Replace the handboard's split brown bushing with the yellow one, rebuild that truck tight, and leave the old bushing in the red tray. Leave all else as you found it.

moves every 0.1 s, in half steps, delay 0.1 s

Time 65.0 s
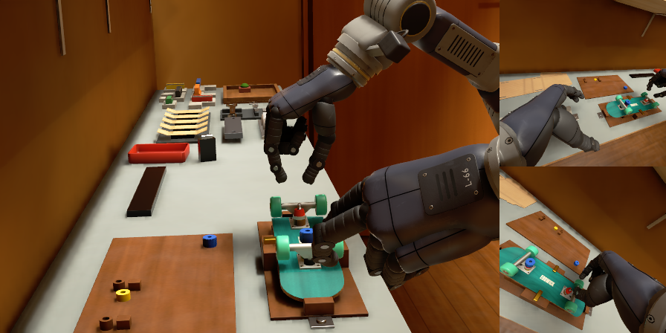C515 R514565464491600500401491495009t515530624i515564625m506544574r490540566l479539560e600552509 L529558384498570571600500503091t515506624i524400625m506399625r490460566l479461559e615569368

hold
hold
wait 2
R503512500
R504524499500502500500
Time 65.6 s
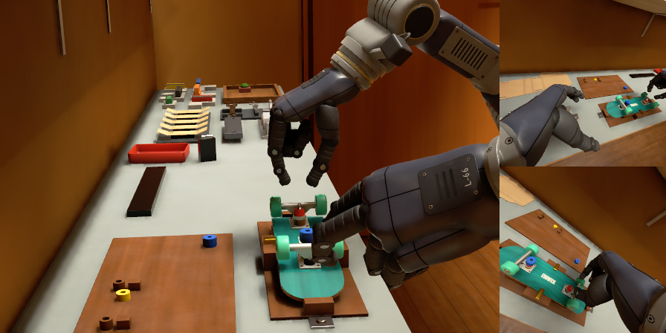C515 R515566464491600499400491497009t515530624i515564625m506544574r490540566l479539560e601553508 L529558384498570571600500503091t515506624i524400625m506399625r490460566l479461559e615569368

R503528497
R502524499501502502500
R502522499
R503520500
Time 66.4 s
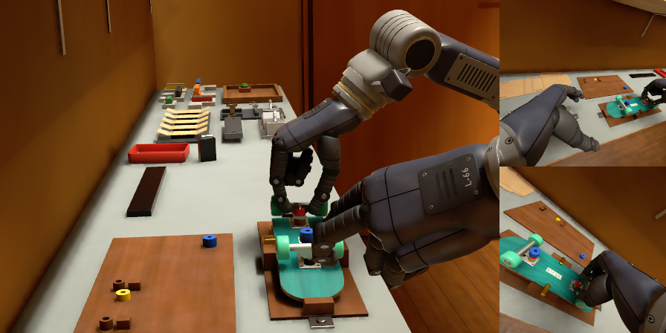C515 R515575464491600500400491498009t515530624i515564625m506544574r490540566l479539560e606557504 L529558384498570571600500503091t515506624i524400625m506399625r490460566l479461559e615569368

hold
Rt500504500i501496500
Ri501495500
Rt500504500i501495500
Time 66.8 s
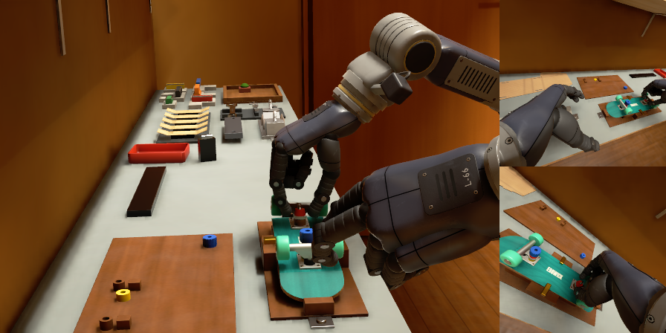C515 R515576464491600500400491498008t515530624i515563625m506544574r490540566l479539560e607558504 L529558384498570571600500503091t515506624i524400625m506399625r490460566l479461559e615569368

Rt499504500i500495500
Rt500501500i500498500
Rt500504499i500495498m500500498r500500498l500500499
Ri501495498m500500497r500500497l500500497
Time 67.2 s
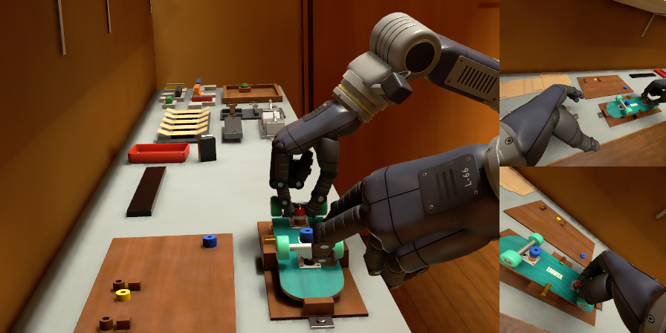C515 R515576464491600500400491498003t515533625i516560626m506544574r490540566l479539560e607558504 L529558384498570571600500503091t515506624i524400625m506399625r490460566l479461559e615569368

Rt501507498i501493498
Rm500500497r500500497
Rm500500497r500500497l501501498
Ri501493498m500500497l501501498
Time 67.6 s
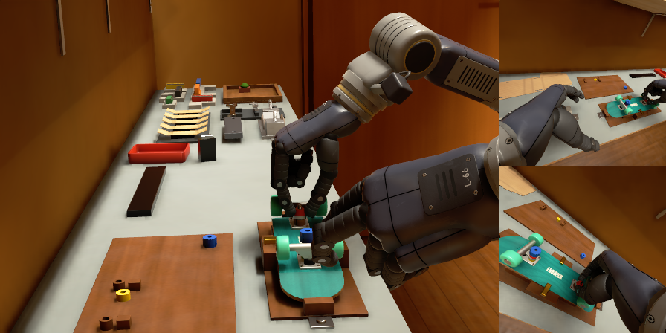C515 R515576464491600500400491498002t515534624i516559626m506544571r491540563l478539557e607557504 L529558384498570571600500503091t515506624i524400625m506399625r490460566l479461559e615569368

R501498502t500505499i501494498m500500497r499501498
R501492502l500500499
R502484499
R502480499
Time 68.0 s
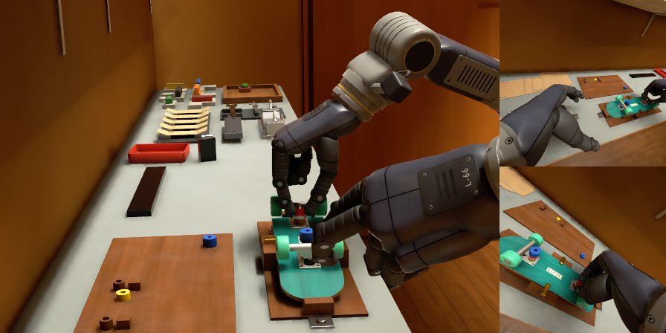C515 R515575464491600500400491498002t515534624i516559626m507544568r490541560l479540555e606557504 L529558384498570571600500503091t515506624i524400625m506399625r490460566l479461559e615569368

R503480500e486488512
R503480500
R502478499
R493474495
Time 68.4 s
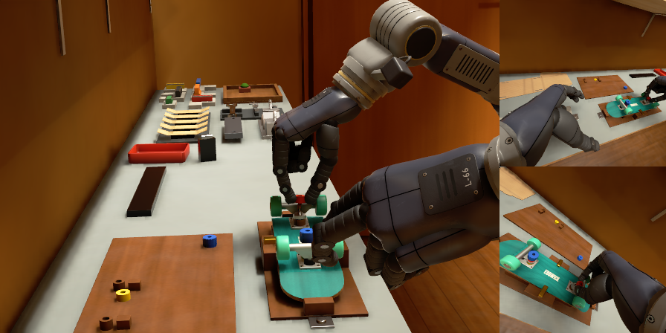C515 R515571464491600500400491498002t515534625i516558625m507544568r490541560l479540555e604555506 L529558384498570571600500503091t515506624i524400625m506399625r490460566l479461559e615569368

R485474492
R471484485
R453496477
R434500467
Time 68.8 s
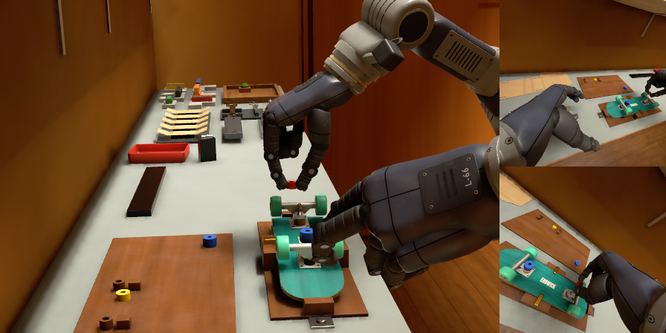C515 R511566463491600500400491498002t515534625i516558625m507544567r490541560l479540555e597552508 L529558384498570571600500503091t515506624i524400625m506399625r490460566l479461559e615569368

R423502463e424466486
R423504463e429466482
R430508468e443474478
R449528475t501506498e466490476
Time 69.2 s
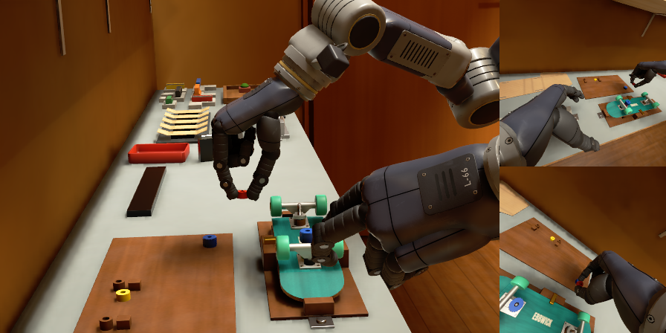C515 R495567455492600500400492498002t515534625i516558625m507544567r490541560l479540555e581546504 L529558384498570571600500503091t515506624i524400625m506399625r490460566l479461559e615569368

R467546483t501507498e489504481
R485556492t501508498i501493498m500500499r500501499l500500499e504514486
R499554498t501508498m500500498r500501498l500501499
R503538500t501507498l500501498
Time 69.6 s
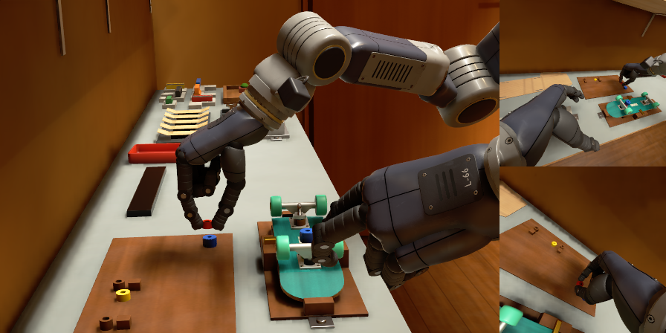C515 R486576451492600500400492498002t515534624i516558625m507544567r490541560l478540554e577545500 L529558384498570571600500503091t515506624i524400625m506399625r490460566l479461559e615569368

R501522502t501505499i501495499l501500500
R503514500m500500501r500500501
R503510500
R501506502m500500502l500500501
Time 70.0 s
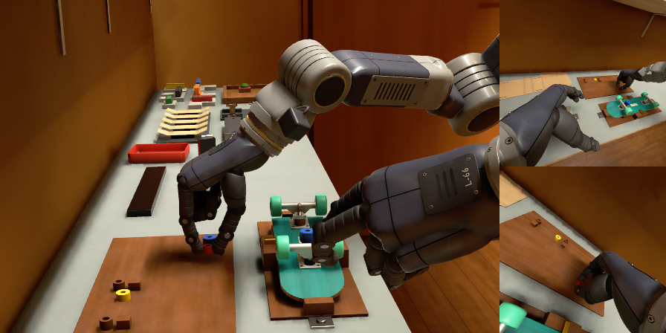C515 R486583451491600500400491498002t515534624i516559626m507544566r490542559l479541553e579548499 L529558384498570571600500503091t515506624i524400625m506399625r490460566l479461559e615569368

R501506502
hold
hold
R502502499t500502499i500497499
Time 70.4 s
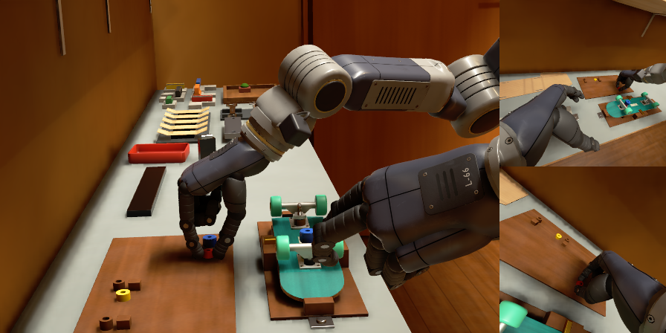C515 R486584451491600500400491498002t516535625i516559626m507544568r490542560l478541554e580548499 L529558384498570571600500503091t515506624i524400625m506399625r490460566l479461559e615569368

Rt500499500i500499500
Rt500498500i500501500
Rt500497500i500503500
Rt500495500i500504499
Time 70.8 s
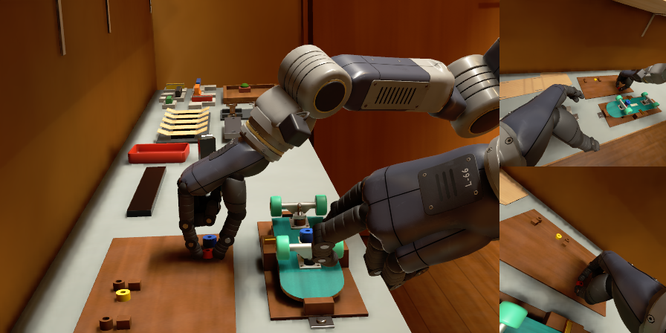C515 R486584451491600500400491498003t515534624i516560626m507544568r490542560l478541554e579548499 L529558384498570571600500503091t515506624i524400625m506399625r490460566l479461559e615569368

Rt500491500i499508499m500500501r500499502l500500501
Rt500490501i499506500m500500502r500498503l501499503
Rt500490501r500498503l501499504
Rt500491501m500500502r500499503l501499503
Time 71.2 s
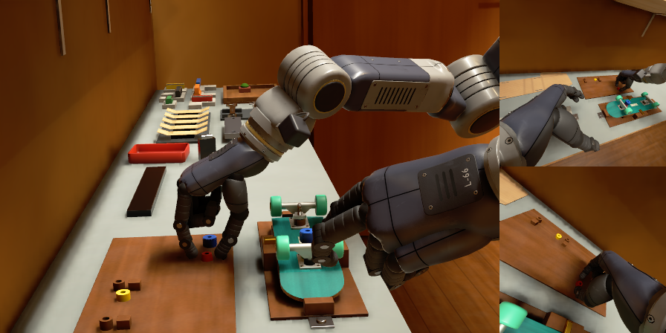C515 R486584451491600500400491498010t515530624i516567625m507544569r490541561l478540555e579548499 L529558384498570571600500503091t515506624i524400625m506399625r490460566l479461559e615569368

Rt500492501i500499500m500500502l500500502
R503494500t500493501r500500502
R503482500m499500502l500500501
R503462500t500499500m499500502r500501502
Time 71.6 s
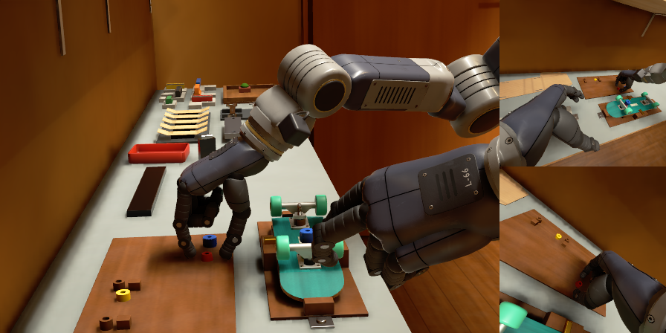C515 R486584451491600500400491498017t515523624i515567626m507544571r490540564l478539559e579548499 L529558384498570571600500503091t515506624i524400625m506399625r490460566l479461559e615569368

R502440499t500504500
R503430503t500505500m500500502e478472514 L501500507
R506432510e482470519 L499500520
R512446529500500497500 L496500538e504496520
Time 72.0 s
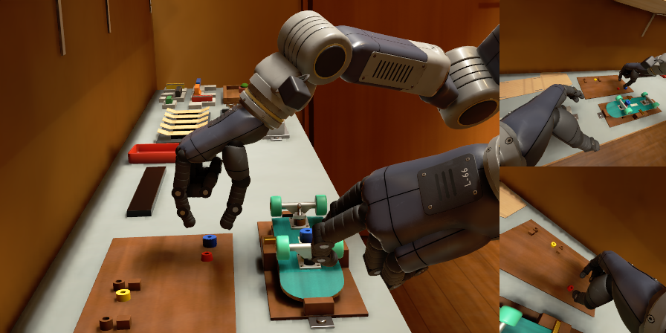C515 R486572451491600500400491498016t515524625i515567626m506544573r490540566l478539559e576544501 L529558384498570571600500503091t515506624i524400625m506399625r490460566l479461559e615569368

R519468550t500501500 L493502559e503494537
R526486570499500496500 L490502577e504492547
R534496585499498496500 L488502593e506492537
R537498592499498496500 L486502600498500501500e504494526
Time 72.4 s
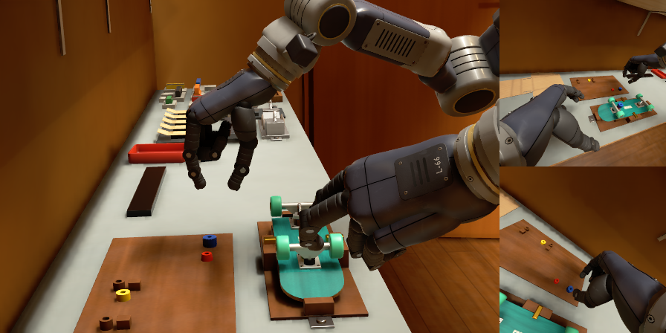C515 R490564462493600500400493498014t515526625i515567626m506544574r490540566l478539559e579542507 L527558397498570571600500503091t515506624i524400625m506399625r490460566l479461559e616568376

R537500592500500494500 L484502601e497494521
R536498593500500494500 L483502599e495490536
R535498592500498494500 L483502599e496482556
R532500583500498494500 L484502601e498476565
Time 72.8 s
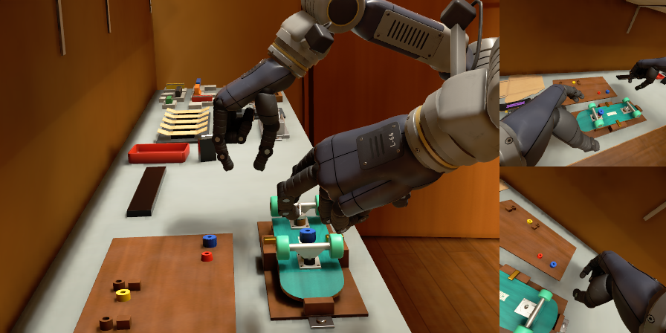C515 R498564483496600499400496497014t515526625i515567626m506544574r490540566l478539559e592544515 L523559420498571570600500503091t515506624i524400625m506399625r490460566l479461559e616566382

R527500571 L487502601e500472564
R522498553500500497500 L486502600500502500500e497470561
R515498532 L484502598e494468558
R509498516502500499500 L483502594e493468553
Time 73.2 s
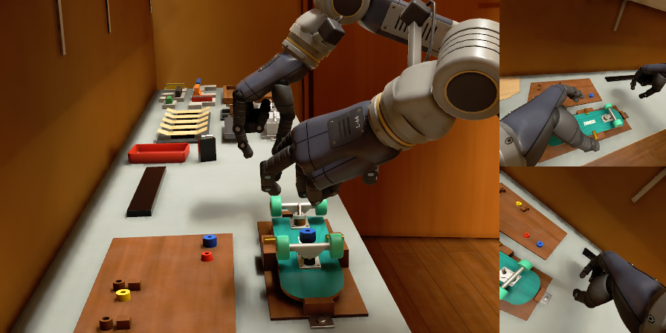C515 R505564499499600499400499496014t515526625i515567626m506544574r490540566l478539559e600544519 L519560443499571570600500502091t515506624i524400625m506399625r490460566l479461559e615560397

R504498505 L487502588e494468548
L489506573e495474536
L492514555e496482522
L498518534e498492510
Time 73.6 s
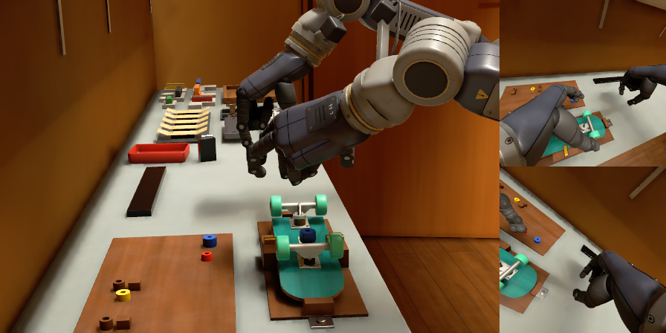C515 R505564502500600500400500496014t515526625i515567626m506544574r490540566l478539559e601543519 L516561463499571570600500502091t515506624i524400625m506399625r490460566l479461559e613553407

L499520514e500502500
L501516502e502504496
hold
L503500497
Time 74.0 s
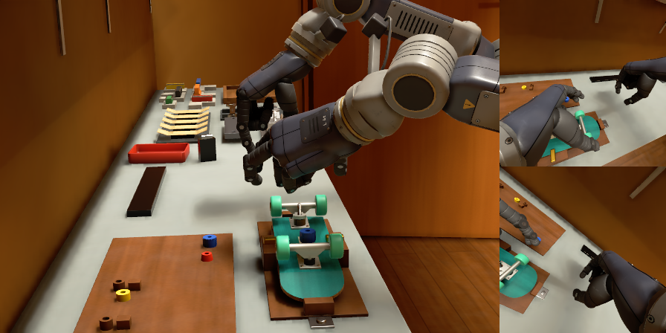C515 R505564501500600500400500496014t515526625i515567626m506544574r490540566l478539559e601543519 L515565468499571570600500502091t515506624i524400625m506399625r490460566l479461559e613553408

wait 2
Rt499499500i499502500
Rt499491501i499511501
Rt499478502i499525501
Rt500467499i500533498
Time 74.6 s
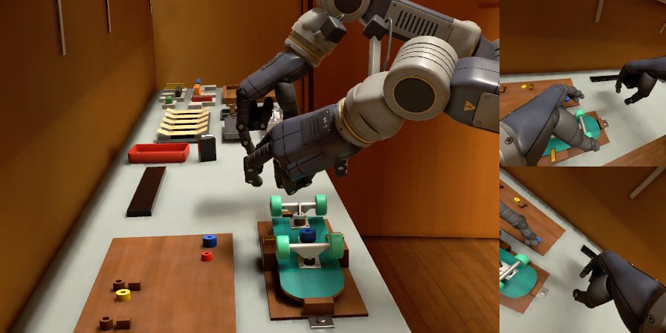C515 R505564501500600500400500496017t515525625i515570626m506544574r490540566l478539559e601543519 L515565468499571570600500502091t515506624i524400625m506399625r490460566l479461559e613553408

Rt501470497i501527496
Ri501515497
hold
hold
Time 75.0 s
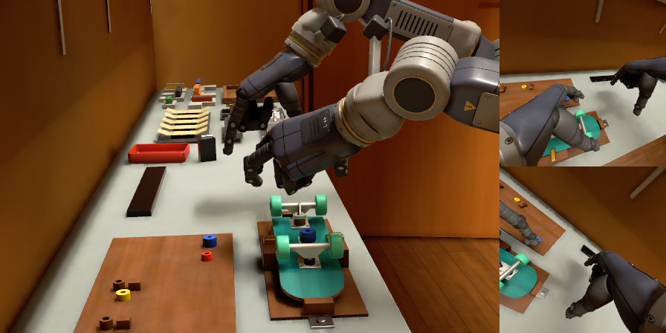C515 R505564501500600500400500496069t515490624i515604624m506544574r490540566l478539559e601543519 L515565468499571570600500502091t515506624i524400625m506399625r490460566l479461559e613553408

hold
hold
Rt500508501i500492501 L502508499
R502496499t500511501i500489501 L502518499
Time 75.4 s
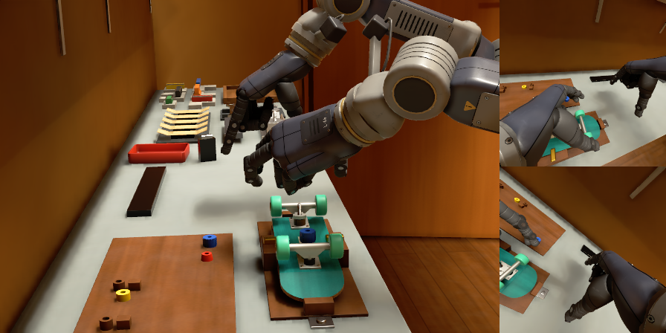C515 R505564501500600500400500496071t515488623i515605624m506544574r490540566l478539559e601543519 L515565468499571570600500502091t515506624i524400625m506399625r490460566l479461559e613553408

R502494499t500514501i500486501 L502528499
Rt500511496i500486491 L502534499
R502496496t500511490i500486485 L503530497
R502494496t501513483i501489484 L503524497
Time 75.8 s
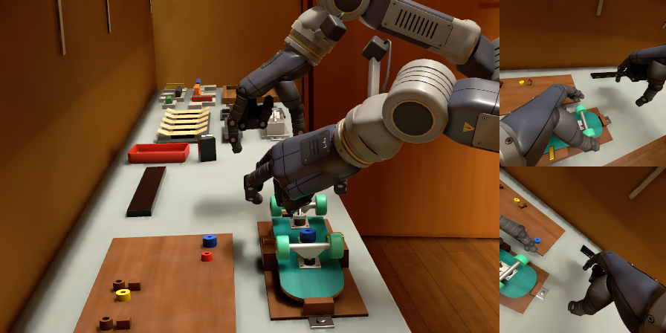C515 R505564502500600500400500496045t516505623i515585621m506544574r490540566l478539559e601543519 L515572468499571570600500502091t515506624i524400625m506399625r490460566l479461559e614555405

R502494499i501490490 L500518497
R502496499t500512491i501490496 L500514497
Rt500511497i501490499
Rt501510499i501495500
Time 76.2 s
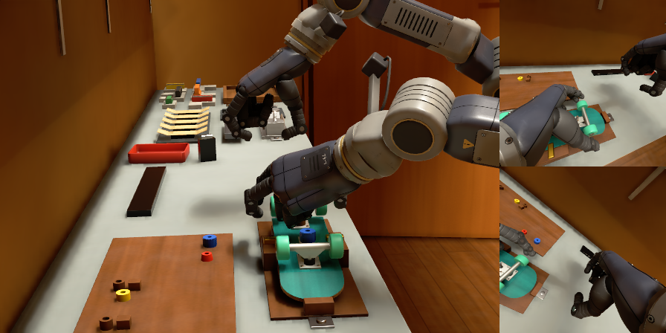C515 R505563501500600500400500496024t516519607i517572608m506544574r490540566l478539559e601543519 L515576468499571570600500502091t515506624i524400625m506399625r490460566l479461559e614556403

Rt500502499i500497500 Lt500494500i500505500m500504500
Lt500493500m500505500
Rt500498500 Li500505500m500505500
Rt500502500i500499500 Lt500494500i500505500m500505500
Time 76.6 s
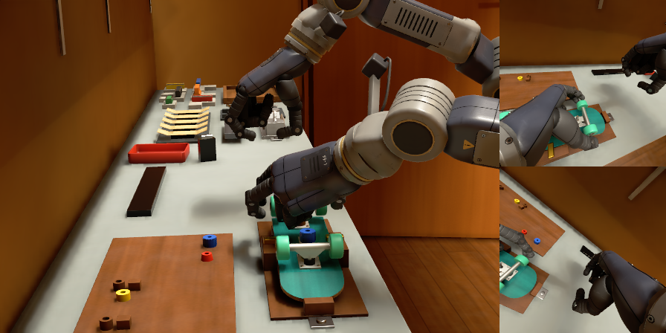C515 R505563501500600500400500496017t516524606i517568608m506544574r490540566l478539559e601543519 L515576468499571570600500502081t515500624i524405625m506403625r490460566l479461559e614556403

Rt501500500i500498500 Lt500493500i500505500m500505500
Rt500503499i501496499m500499498r500500498l500500499 Lt500493500i500505500m500505500
Rt500501500i500499500m500499500r500500499l501500500 Lt500494500i500505500m501505500
Rt500503499i500498499m500500499r500500499l500500499 Lt500499500i499500500m501505500
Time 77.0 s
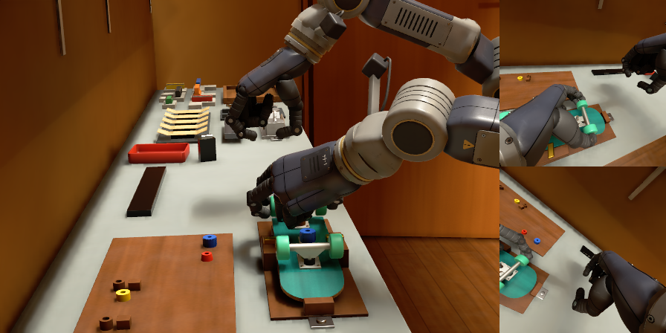C515 R505563501500600500400500496014t517525606i518565607m506544573r490540566l478539559e601543519 L515576468499571570600500502070t515495624i524410625m506409625r490460566l479461559e614556403

Rt500501501i499502501m500500501r500500501l500500501 Lt500497500i500501500m500501500
Lt500492501i499503501m500502500r500500499l500500499
Lt500486500i500506500m500504499r500500497l500500497
Rm500500501 Li500507500m500505500
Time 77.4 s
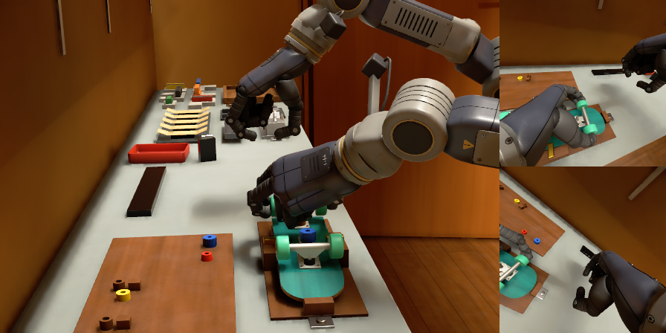C515 R505563501500600500400500496013t517527607i517567608m506543574r490540566l478539560e601543519 L515576468499571570600500502069t515494624i524410626m506410625r490460566l479461559e614556403

Lr500500497l501500497
Lt501488500m500506500r500500497l501499498
Lr500500497l501499498
Lr500500497l500500498
Lr500500497l500500498
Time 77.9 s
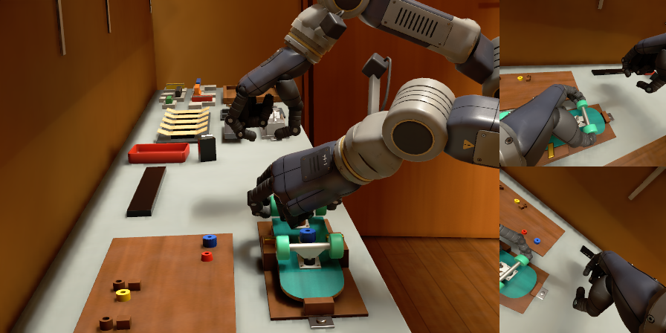C515 R505563501500600500400500496013t517527607i517567608m506543574r490540566l478539560e601543519 L515576468499571570600500502068t515493624i524411625m506410625r490460561l479460555e614556403

Ll500500498
Lr500499497l500499498
Lt502487500l500499498
hold
Lm499505500r499499499l500499499
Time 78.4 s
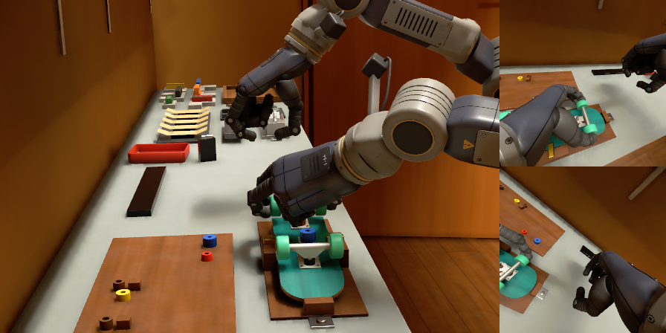C515 R505563501500600500400500496013t517527607i517567608m506543574r490540566l478539560e601543519 L515576468499571570600500502068t515493625i524411625m506410625r490459557l478459552e614556403

Lr499498499
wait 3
Lt501488499
hold
hold
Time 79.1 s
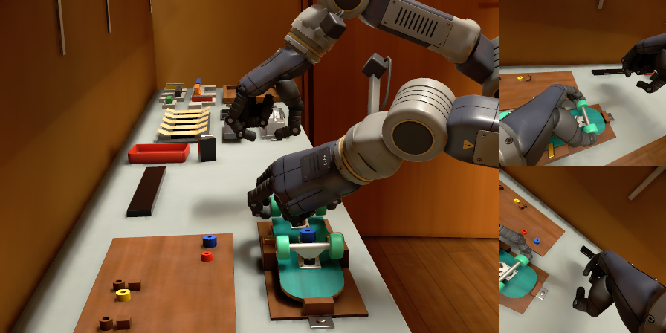C515 R505563501500600500400500496013t517527607i517567608m506543574r490540566l478539560e601543519 L515576468499571570600500502068t516493624i524410625m506410625r490457556l478458551e614556403

Lt500488500
hold
hold
hold
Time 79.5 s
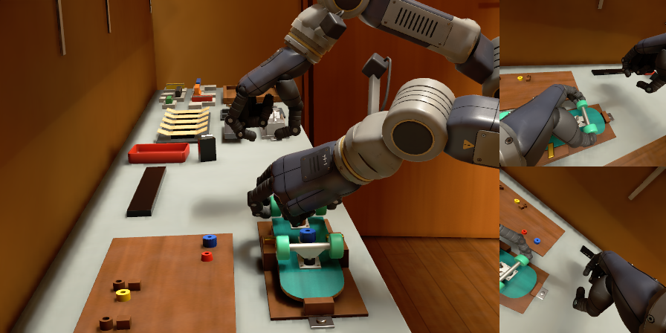C515 R505563501500600500400500496013t517527607i517567608m506543574r490540566l478539560e601543519 L515576468499571570600500502068t515493624i524411625m506410626r490457556l478458551e614556403

hold
hold
hold
hold
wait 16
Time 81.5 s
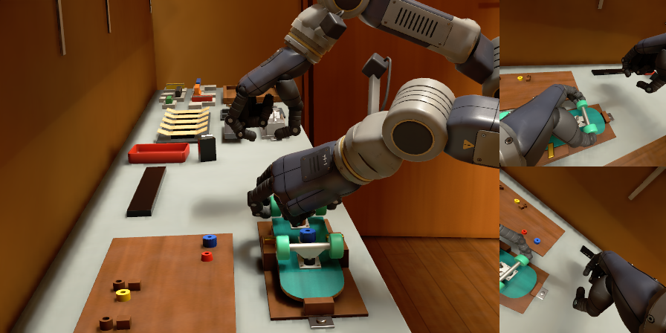C515 R505563501500600500400500496013t517527607i517567608m506543574r490540566l478539560e601543519 L515576468499571570600500502068t515493624i524411625m506410626r490457556l478458551e614556403

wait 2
Rt500501499i500499499 L502492499
L502486499
L502484499
Ri500499500 L502484499m500505499
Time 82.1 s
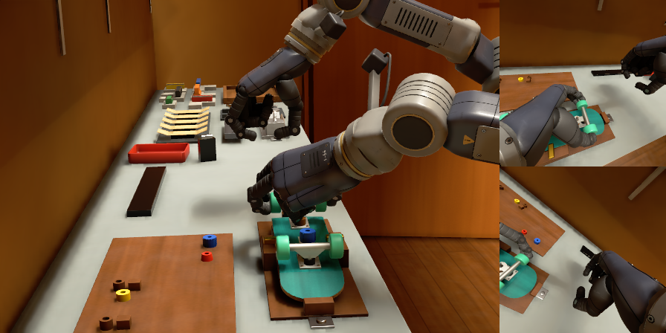C515 R505563501500600500400500496012t517527606i517567607m506543574r490540566l478539560e601543519 L515574468499571570600500502068t515493624i524411625m506410626r490457556l478458551e614556404

L502482499
L503480497
L503478497m500505500
L503474497
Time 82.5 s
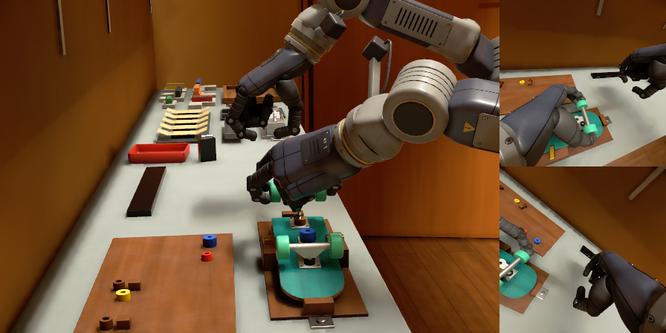C515 R505563501500600500400500496012t517528606i517566608m506543574r490540566l478539560e601543519 L515571468499571570600500502068t515493624i524411625m506410625r490457556l478458551e614555405

L502464493e499488517
L502456487e499486517
L506464471e501498502
L511480448e503512485
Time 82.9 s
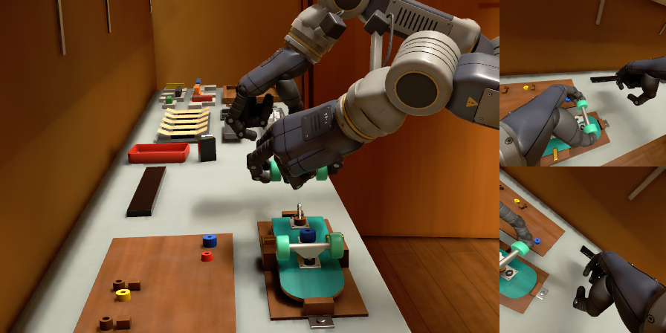C515 R505563502500600500400500496012t517528606i517566608m506543574r490540566l478539560e601543519 L515563466499571570600500502068t515493624i524411625m506410625r490457556l478458551e614553408

L514490427e508524469
R502496496 L516492412e506530458
R505498485 L517494403t501488500e505532451
R509500471 L519496399e504530446
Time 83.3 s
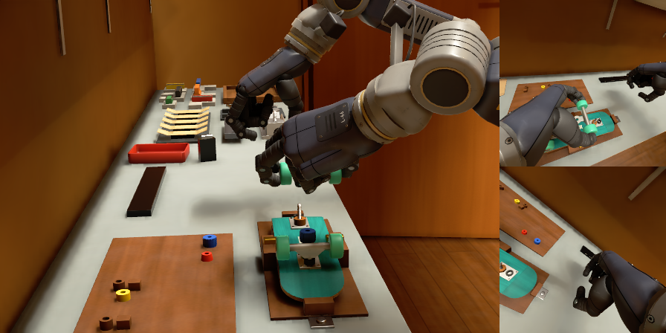C515 R505563501500600500400500496012t517528606i517566608m506543574r490540566l478539560e601543519 L518561449498571570600500502068t515493624i524411625m506410625r490457556l478458551e615558401

R515502450 L519494399e503530442
R519504430 L517494398500500500500e500528439
R523506414 L519496396e500524436
R527508406 L520496398502498499500e501522431
